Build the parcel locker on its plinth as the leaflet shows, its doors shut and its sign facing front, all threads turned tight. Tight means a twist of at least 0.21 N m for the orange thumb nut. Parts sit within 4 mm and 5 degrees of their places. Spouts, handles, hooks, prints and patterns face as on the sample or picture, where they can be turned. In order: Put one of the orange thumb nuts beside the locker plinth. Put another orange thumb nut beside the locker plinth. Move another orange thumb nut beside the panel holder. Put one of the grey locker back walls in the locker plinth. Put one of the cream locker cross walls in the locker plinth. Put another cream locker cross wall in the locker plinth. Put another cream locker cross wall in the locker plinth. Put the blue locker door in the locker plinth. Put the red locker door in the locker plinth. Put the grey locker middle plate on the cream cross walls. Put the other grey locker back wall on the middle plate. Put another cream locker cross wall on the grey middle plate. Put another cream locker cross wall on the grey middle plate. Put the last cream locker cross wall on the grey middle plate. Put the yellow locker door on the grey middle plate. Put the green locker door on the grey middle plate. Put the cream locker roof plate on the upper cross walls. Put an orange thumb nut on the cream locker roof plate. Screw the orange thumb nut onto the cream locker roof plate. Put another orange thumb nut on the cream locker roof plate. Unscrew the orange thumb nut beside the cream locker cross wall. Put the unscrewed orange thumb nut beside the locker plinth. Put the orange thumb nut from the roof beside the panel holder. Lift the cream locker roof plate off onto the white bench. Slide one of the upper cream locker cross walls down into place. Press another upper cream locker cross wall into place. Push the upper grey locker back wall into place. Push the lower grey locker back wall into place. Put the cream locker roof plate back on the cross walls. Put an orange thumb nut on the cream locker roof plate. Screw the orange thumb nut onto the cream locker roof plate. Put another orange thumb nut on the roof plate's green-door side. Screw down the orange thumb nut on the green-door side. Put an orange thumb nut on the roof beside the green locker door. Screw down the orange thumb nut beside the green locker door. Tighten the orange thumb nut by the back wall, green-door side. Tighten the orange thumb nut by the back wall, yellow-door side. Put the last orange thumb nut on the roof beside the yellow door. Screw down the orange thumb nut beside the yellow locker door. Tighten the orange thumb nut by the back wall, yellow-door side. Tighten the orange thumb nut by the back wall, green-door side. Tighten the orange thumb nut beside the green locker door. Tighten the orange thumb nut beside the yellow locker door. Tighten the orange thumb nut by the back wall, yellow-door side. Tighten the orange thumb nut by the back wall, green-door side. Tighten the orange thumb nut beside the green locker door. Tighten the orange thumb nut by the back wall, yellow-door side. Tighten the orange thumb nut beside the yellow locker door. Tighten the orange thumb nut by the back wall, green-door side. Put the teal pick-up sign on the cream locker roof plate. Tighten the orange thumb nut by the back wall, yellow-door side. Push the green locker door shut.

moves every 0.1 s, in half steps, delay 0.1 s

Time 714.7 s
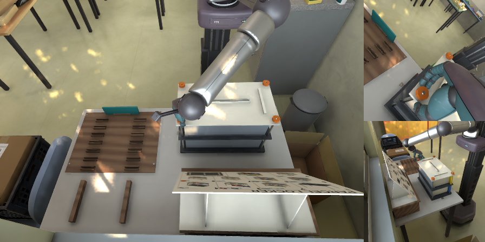C556 R491669366501600499454501589034t515523624i523572625m506572625r490541562l478539557e569581399

R498498504500356502500r500500502l501500502
R498498504500356502500i500499500r500500502
R498498504500356502500r500500502
R498500506500358502500r500500502
